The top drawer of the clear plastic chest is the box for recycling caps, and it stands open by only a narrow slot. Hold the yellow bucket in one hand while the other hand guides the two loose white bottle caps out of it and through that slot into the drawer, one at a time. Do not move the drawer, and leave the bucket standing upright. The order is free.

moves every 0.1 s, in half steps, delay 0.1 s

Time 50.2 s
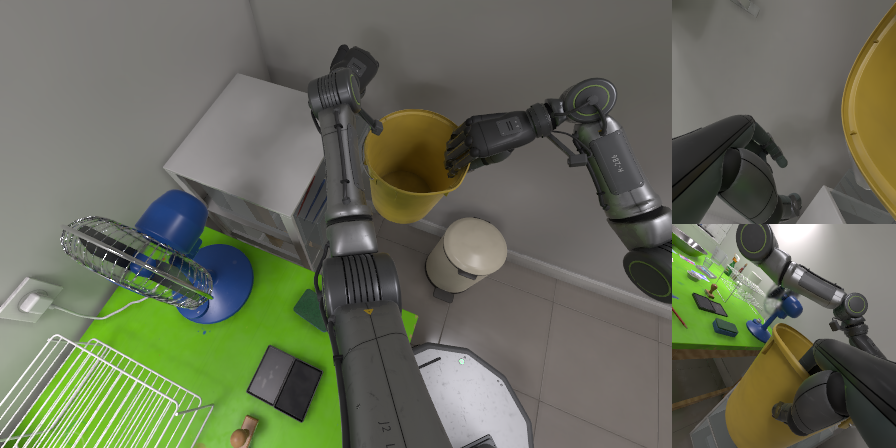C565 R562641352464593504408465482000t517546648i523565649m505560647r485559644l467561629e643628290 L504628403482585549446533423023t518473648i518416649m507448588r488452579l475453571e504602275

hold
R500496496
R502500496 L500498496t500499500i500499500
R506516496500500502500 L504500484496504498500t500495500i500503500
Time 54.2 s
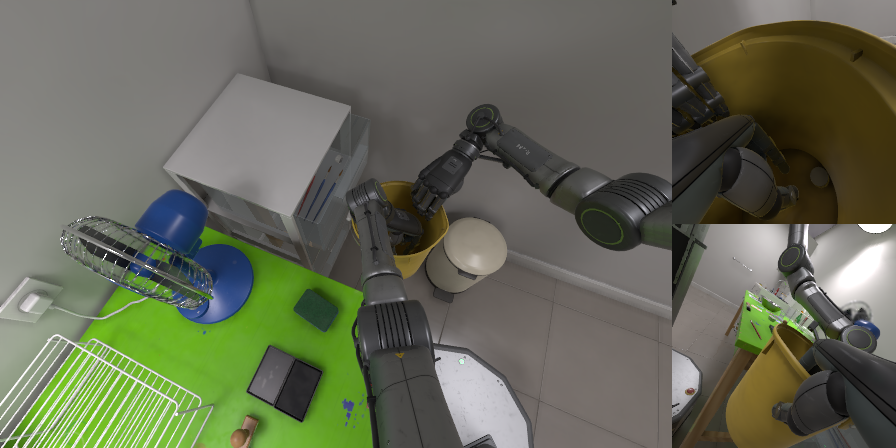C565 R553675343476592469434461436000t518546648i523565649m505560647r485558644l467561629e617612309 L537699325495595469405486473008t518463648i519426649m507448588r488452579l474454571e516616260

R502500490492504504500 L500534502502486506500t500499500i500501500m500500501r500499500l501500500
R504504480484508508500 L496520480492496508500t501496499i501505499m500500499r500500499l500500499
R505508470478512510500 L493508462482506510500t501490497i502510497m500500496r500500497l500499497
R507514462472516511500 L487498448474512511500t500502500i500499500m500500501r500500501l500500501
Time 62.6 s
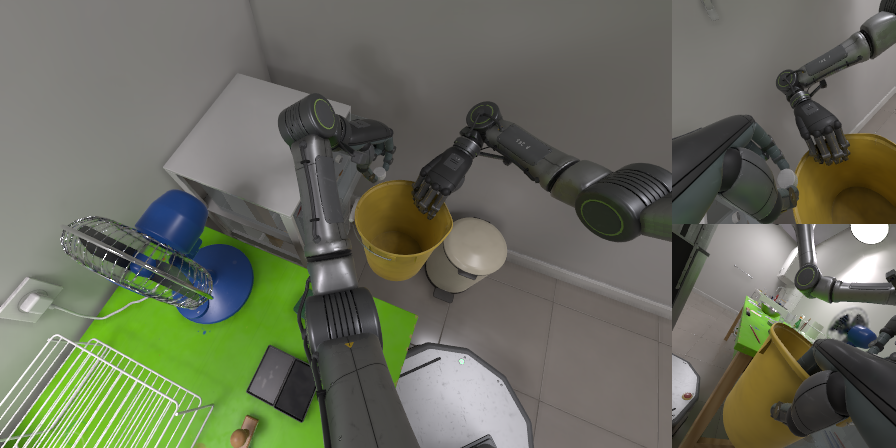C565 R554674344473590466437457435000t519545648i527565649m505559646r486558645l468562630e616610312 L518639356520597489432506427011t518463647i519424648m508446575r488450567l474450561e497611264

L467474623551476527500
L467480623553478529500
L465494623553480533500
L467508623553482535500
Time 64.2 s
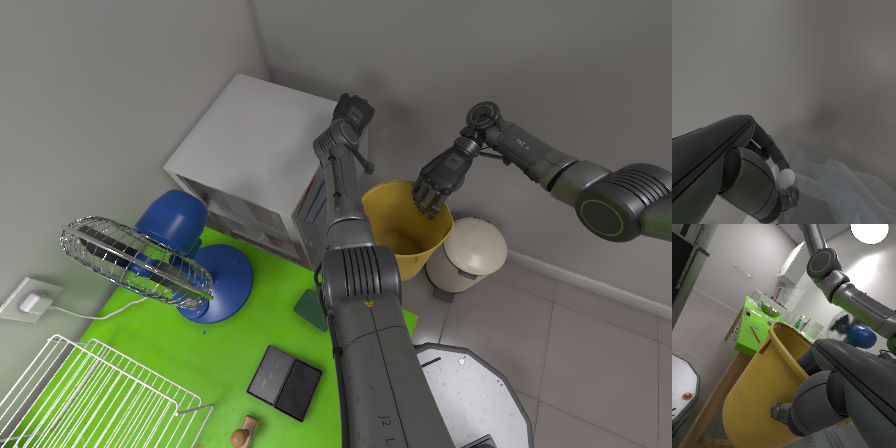C565 R554674344473590466437457435000t519545648i528564649m505559646r486558644l469562630e616610312 L504659404480584551442532425011t519464647i519424648m508446575r488449566l474450561e504599277

Rt491533485i494485493r500497499
hold
Ri494484493m500498499
Rt492532485i497480491m501497499r500499499
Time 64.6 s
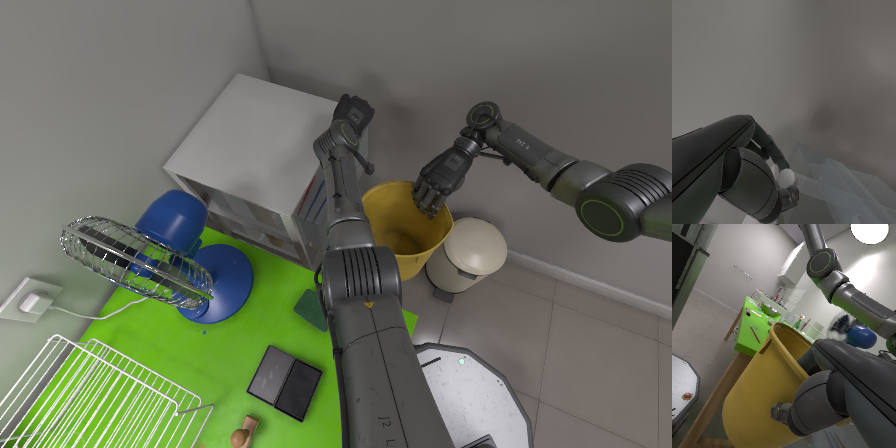C565 R554674344473590466437457435000t519545648i527564649m505559646r485558644l468562630e616610312 L504660404480584551442532425011t519464647i519424648m508446575r488449566l474450561e504600277

Ri498479490 L502492492
hold
Ri493487494m500498499r501497499l500495498
hold
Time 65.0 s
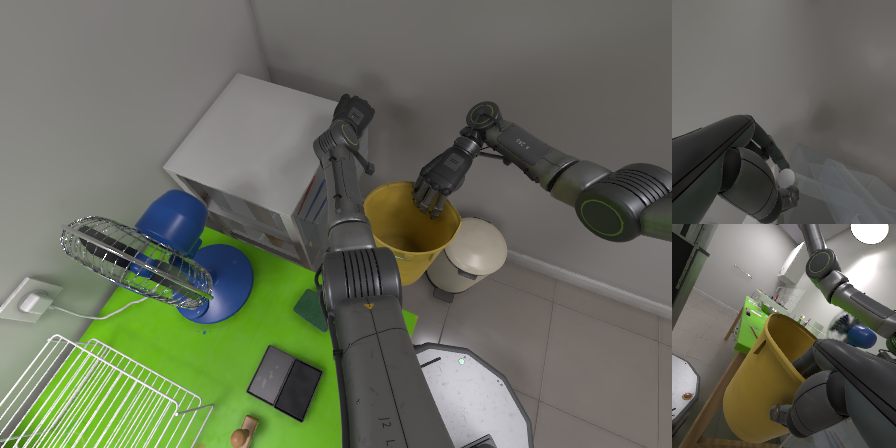C565 R554674344473590466437457435000t519542649i531560648m506558646r485559644l469564630e616610312 L504659403480584551442532425011t519464647i519424648m508446575r488449566l474450561e504600276

Ri494486494m500499500 L502494494
Ri497480491m500498499
Rt494531486i498478490r500499499 Lt501491498i500509498
Lt500497499i500503499
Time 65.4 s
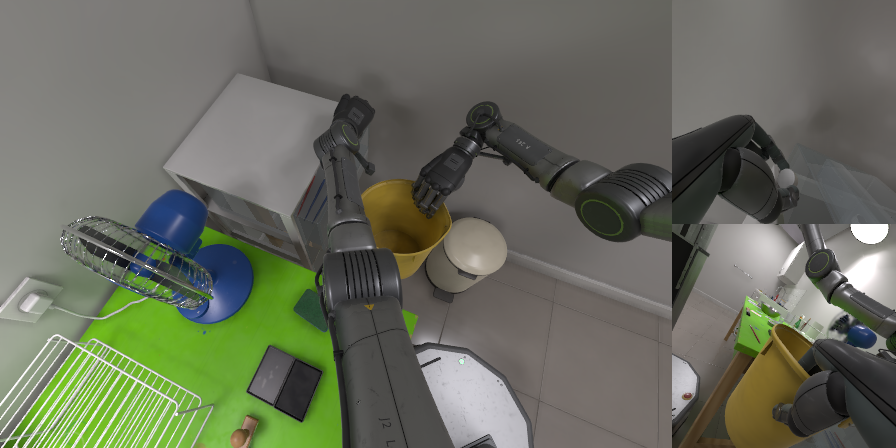C565 R554674344473590466437457435000t515545648i522565649m506559647r486558644l467561629e616610312 L504659403480584551442532425011t519464647i519424648m508446575r488449566l474450561e504600276

Lt500501500i501500500
Li501500500
Lt500501500i500499500
hold
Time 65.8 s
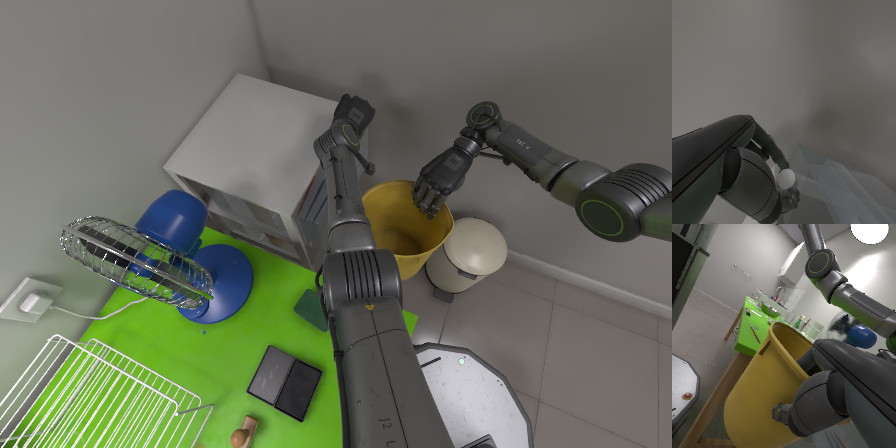C565 R554674344473590466437457435000t517545648i527564649m506559647r485559644l469562630e616610312 L504659403480584551442532425013t519465647i519422649m508446575r488449566l474450561e504600276

Rt496532486i497480490m500497498r501497499l499496499 Lt500502500i500497500
Lt500506500i500495500m500501503r500501502l500501502
Ri495482491 Lt500506500i500495500m500501507r500502507l500501504
Rt494534485i493487494m500498499r500498499 Lt499505500i499497500m500500507r500503507
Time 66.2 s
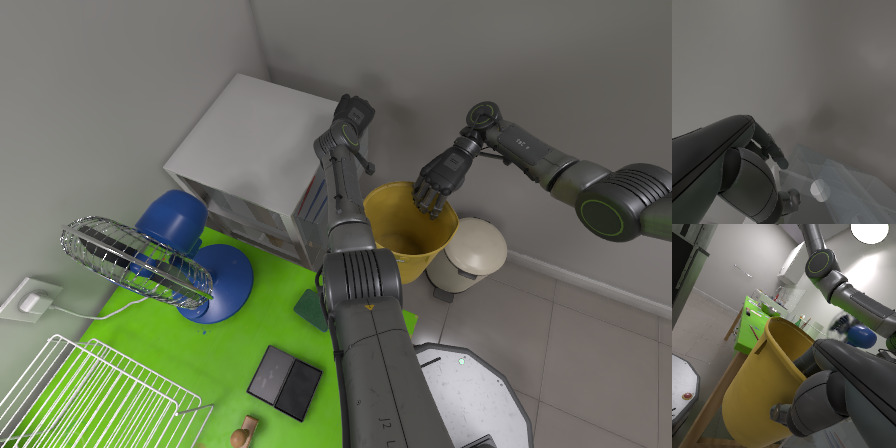C565 R554674344473590466437457435000t519543649i531561648m506559646r486559645l470563630e616610312 L504659403480584551442532425019t519469647i519418649m508447577r488450568l474451562e504600276

Ri494485493r500497499 L500494494m500500507r500503505l501502506
Ri498480491 L500480496m500501506r500502504
Ri498478490l499497499 L500460496m500500503r500500502l500500503
L502432496m499500502r500500502l501500502
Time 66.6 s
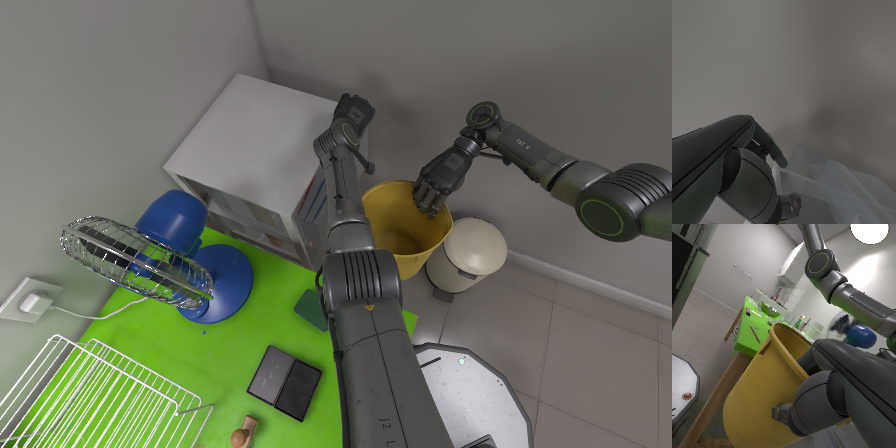C565 R554674344473590466437457435000t518545648i527565649m506559647r485558645l468562630e616610312 L504659403480584551442532425023t518473647i518416649m508448585r488454575l474453568e504601276

Rt496533485i495481491r500499499 L502414494m499500502r500499502l501500502
Ri501479490m500497498l500497499 L506402486488498500500
L508402478474496501500r500499502
Rr501497499 L513422470460492503500m500500501
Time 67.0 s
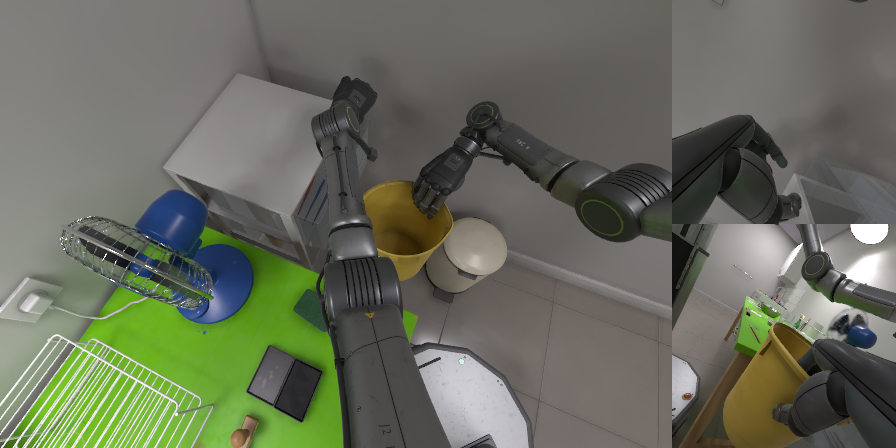C565 R554674344473590466437457435000t516544648i526564649m505559647r485559645l467562630e616610312 L504646403480584550442531425023t518473647i518416649m507448588r488453577l475453570e504603273

L515448464454492503500
L517472462454492503500
Rt499532486r500499499 L515482464460494503500
L511490474472496503500
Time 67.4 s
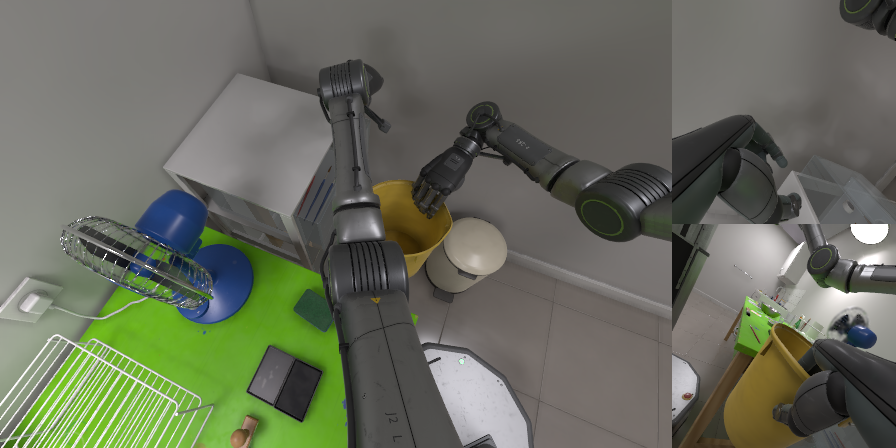C565 R554674344473590466437457435000t516545648i524564649m505559647r486558645l467562630e616610312 L506637397477593528445511417023t518473647i518416649m507448588r488452579l475453570e506598278

L506494484
L502496492494498500500
hold
hold
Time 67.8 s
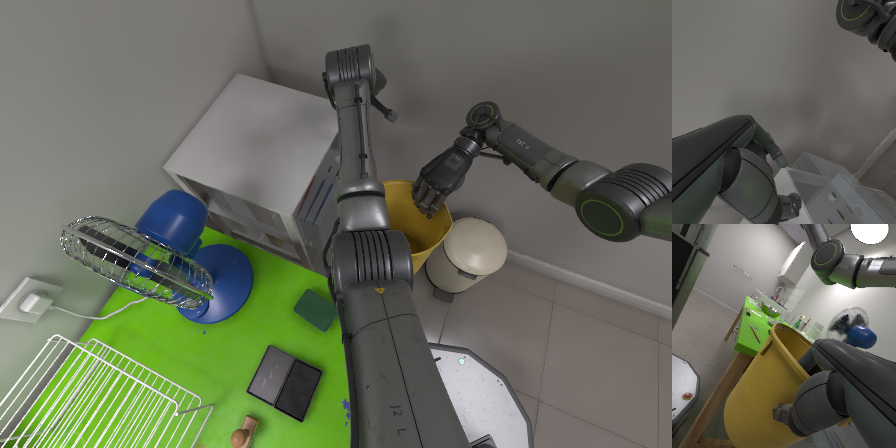C565 R554674344473590466437457435000t516545648i524564649m505559647r485559644l467562630e616610312 L508636393476596516447500415023t518473647i518416649m507448588r488452579l475453570e507595281

hold
Lt500504502i500495502m500500504
Rt500532486 Lt500515503i500482503m499496524r500502512l500502504
Lt500528501i501471501m498471549r498491542l501502527
Lt500532498i506471498m498443552r494452563l497477553
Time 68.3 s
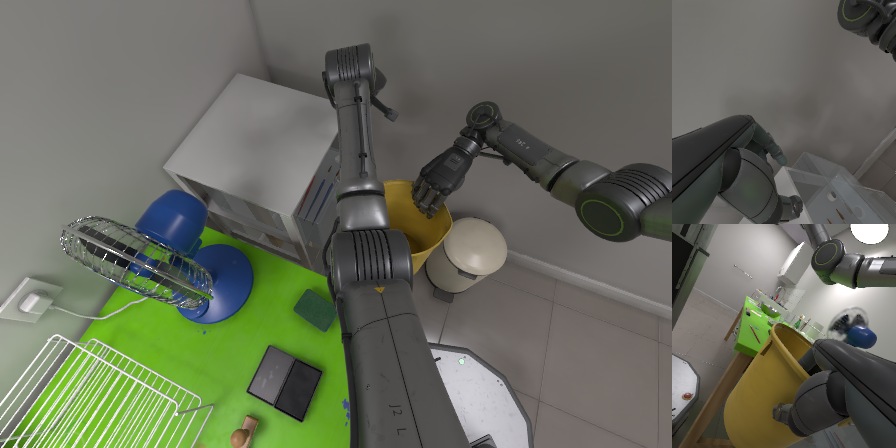C565 R554674344473590466437457435000t516545648i524564649m505559647r485559644l467562630e616610312 L508636393476596515447500415028t518476649i518411650m507449591r488453579l475453571e507595281

Lt500525496i503483497m499435532r495425549l492434548
Li505490498m500464510r498436520l490431523
Lt500505499m500480500r503472501l496456500
Lr502490498l500483494
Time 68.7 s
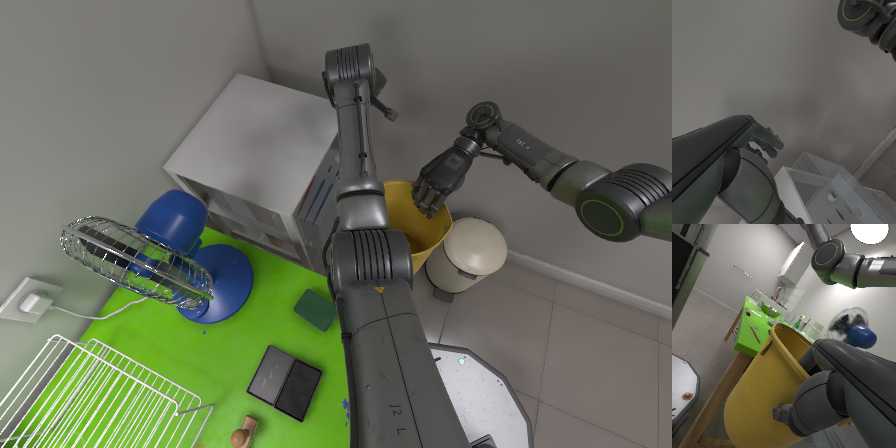C565 R554674344473590466437457435000t516545648i524564649m505559647r485559644l467562630e616610312 L508636393476596515447500415113t518512647i523379649m505383650r483385647l468397630e507595281

Lr501495499l500491496
Rt501532486m500497499
Lt500495501i500504501m500502500r500501500l499503502
R508498496506504504500 L500490486500504498500t500491501i500507501m500506500r500505500l500509504
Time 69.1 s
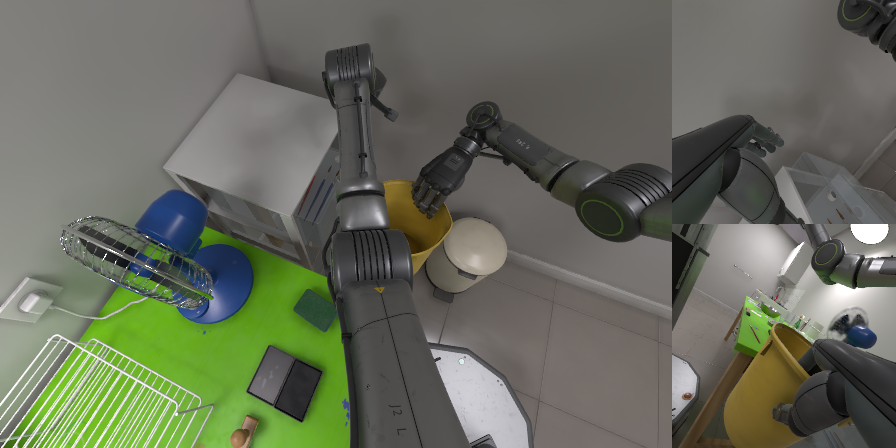C565 R554674344473590466437457435000t516545648i524564649m505559647r485559644l467562630e616610312 L508636393476596515447500415114t518513647i525376648m505375649r485375645l467380624e507595281

R516502496512508508500 L501480474500508496500t500489501i500509501m500509501r500508500l500510504
R528504497520518510500 L499464456500512490500t500489500i500510500m500510500r500510500l500508503
R534504499522526512500 L499452442498514488500t500490500i500510500m500510500r500510500l500507501
R538500499518538510500 L497446432498518486500t500490500i500510500m500511500r500510500l500507500
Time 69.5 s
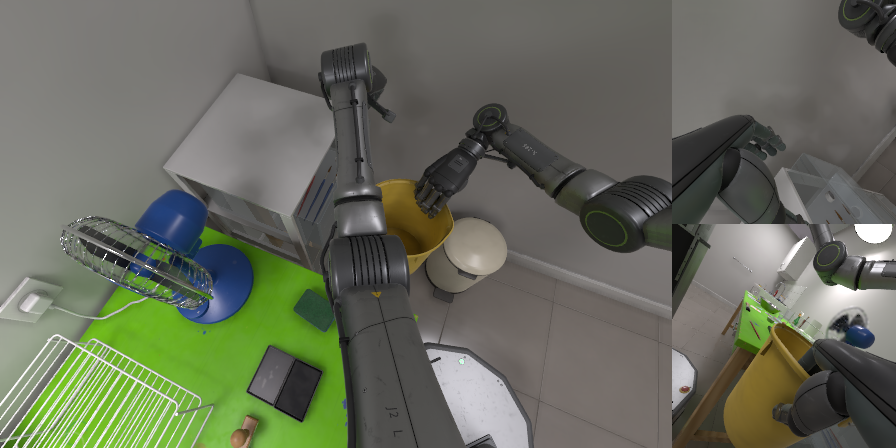C565 R555674344471591470436458435000t516545648i524564649m505559647r485559644l467562630e621615307 L508634391477596516445501417101t518502648i525385650m505383649r485382645l468393630e506597279

R536492501512544508500 L497444430498518486500t500490500i500510500m500511500r500510500l500507499
R528482501504550506500t502532486r500499500 L495446432498520484500t500489500i500510500m500511500r500511500
R522472498502550506500 L497446432498520484500t500490500i500510500m500510500r500511500l499505499
R518454494498548504500 L496444424498522484500t500490500i500510500m500510500r500511500l500503500
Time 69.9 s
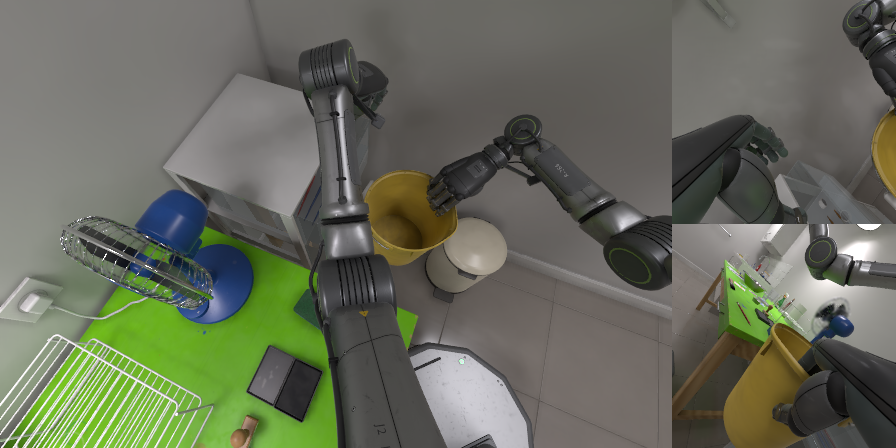C565 R561675345462592487425462446000t516545648i524564649m505559647r485559644l467562630e635626294 L508625381487597518437506423074t518489648i525399650m505397649r485396645l468404630e501603274

R514434488498544502500 L498442416500522482500t500492500i500505500m500510500r500511500l500504500
R506414480498536502500 L496440408498524482500t500498500i500505500m500505500r500505500
R497400474498526502500 L496442406498526480500t500498500m500504500r500504500
R489392472498516502500 L494448406496526482500t500495499i500505499
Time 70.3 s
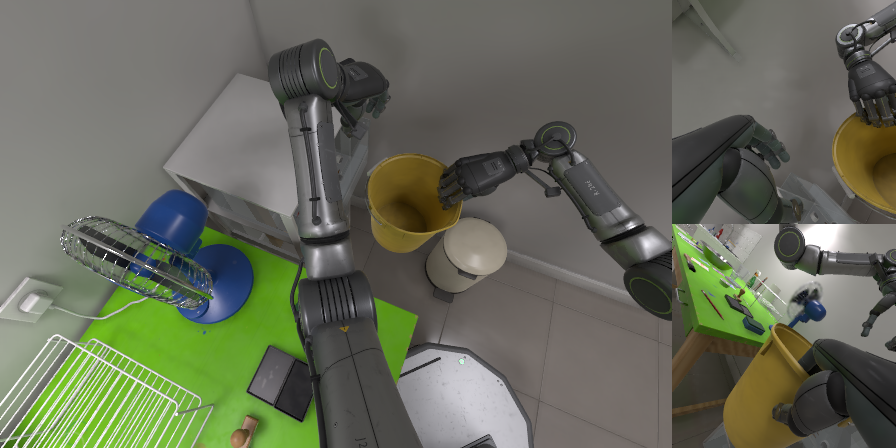C565 R564667345460592497413461469000t516545648i524564649m505559647r485559645l467562630e643631282 L508616368498598520429512431051t518478648i525409650m505410649r485410645l467408630e494606268

R483388470 L496454410496524482500t500501500i500501500m500501500
R481390468500498502500 L496460412494522484500t500499500
R481390466500492502500 L496464410494522484500t500501500i500499500
R481394464496484500500 L496466406492524484500
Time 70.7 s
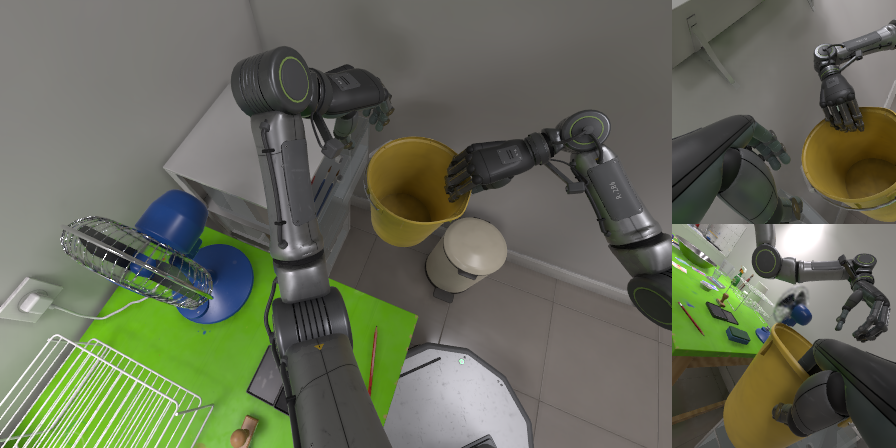C565 R562647340460592501410461478000t516545648i524564649m505559647r485559645l467562630e644632280 L508607351512598518420520443047t518477648i525412650m505412649r485412645l467409630e485608263

R481400462490478500500t503532486i499480491r500499500l501497498 L494468400492526484500
R485424466488476498500 L494472396490526486500
R490450476488478498500i501479491m500496498r500501500 L492474396490526486500
R496474486 L494480406490524488500
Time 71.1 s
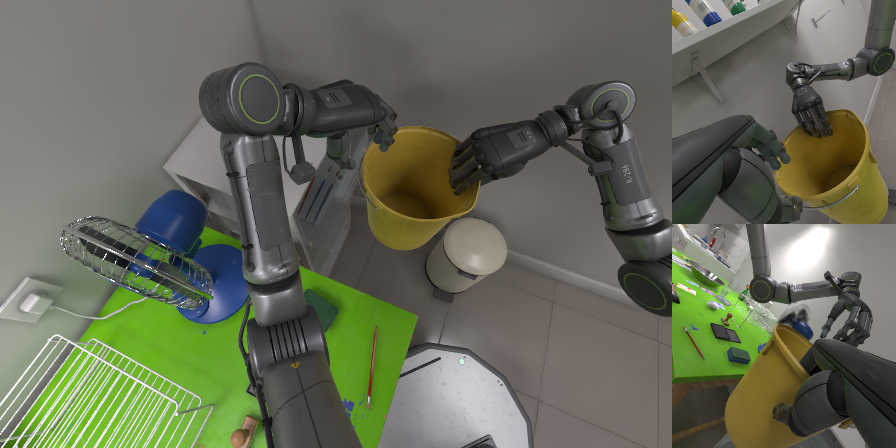C565 R559630334461592493413461470000t516545648i519564649m505559647r485559645l467561629e639630287 L508601334522597513415526454047t518476648i525412649m505412649r485412645l467409630e477610256

R500488492494492500500t504531486r500498499 L496484420490520488500
R502494496r501496498 L499490448
R502496498 L501494472
Ri502479490r500498499
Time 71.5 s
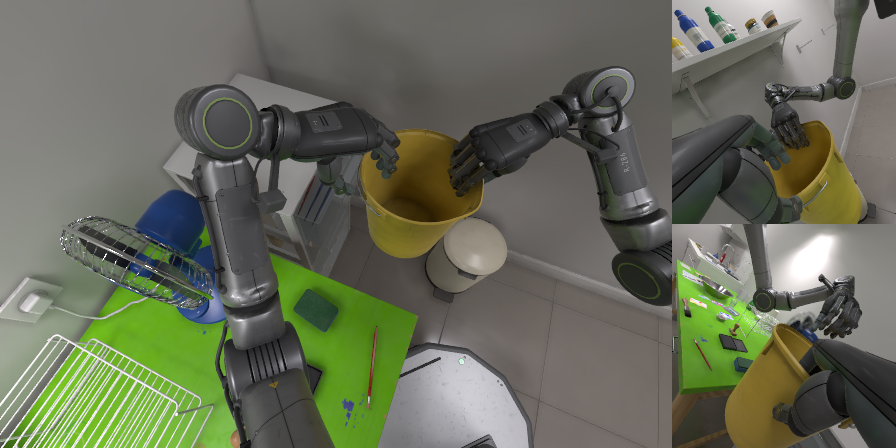C565 R558627332463592487414461466000t516545648i521564649m505559647r485558644l467561629e638628290 L507599320529595505412529463047t518476648i525412649m505412649r485412645l467409630e470611250

L500498498498502500500
R502498498500500504500i499480491r500498499
Rt497533486i493487494m500498499r500499500l497497499
hold
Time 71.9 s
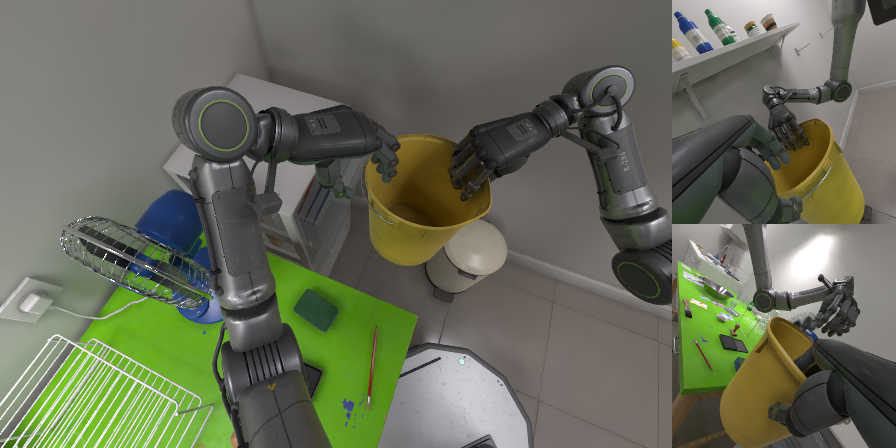C565 R558627332463592487414461466000t522543649i532562648m505558647r485558644l471563629e638628290 L507599319530595504411529464047t518476648i525412649m505412649r485412645l467409630e470611250

Rt498533485i494485493
R500496498t498531486i496480491m501497498r500500499
R500498500 L502500498
L502500500
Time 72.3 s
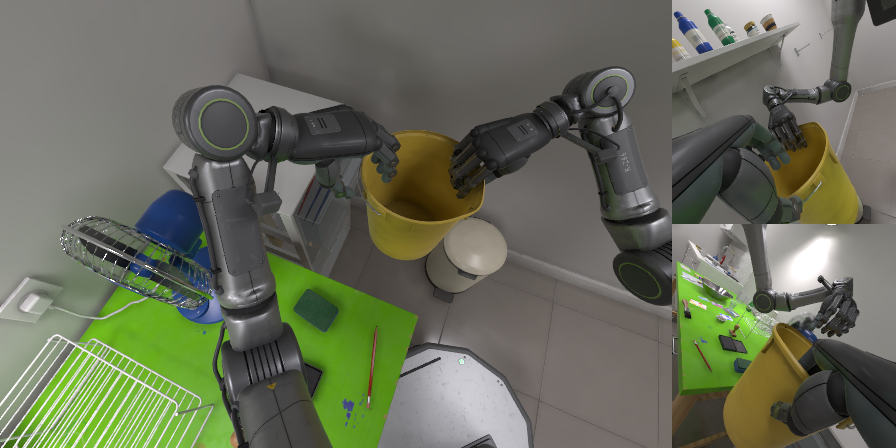C565 R559627332463592487415460466000t519546648i524565649m505559647r485558644l468561629e638628290 L507599319530595504411529464047t518476648i525412649m505412649r485412645l467409630e470611250

R500498500t500530487i500478490r501497499
L500500500
Ri498480491
Rt495532486i492486494l496497499
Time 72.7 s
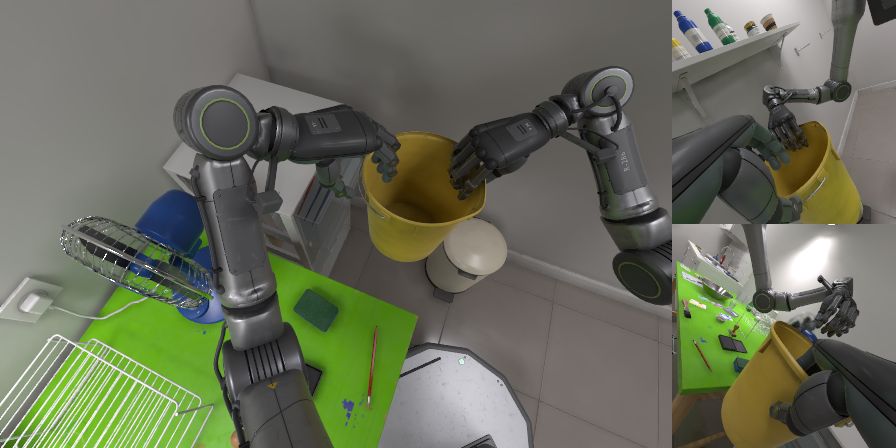C565 R558627332463592487415460466000t522544648i532563649m506559647r485558644l470563629e638628290 L507599320530595504411529464047t518476648i525412649m505412649r485412645l467409630e470611251

hold
Rt496533485i495483492m500498499l497497499 L508494494l500501500
Rt498531486i498479490r500499499l499497499 L526486485500496504500t500495500i500503500m500502500
L543490475498496506500t500500501i499500500m500501500
